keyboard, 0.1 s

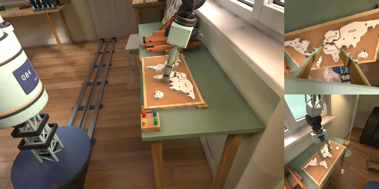R 82 456 734, -25 97 8, -34 0 -94, 78. Camera 504, -6 62 78, 100 10 0

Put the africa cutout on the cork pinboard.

> f1 z14
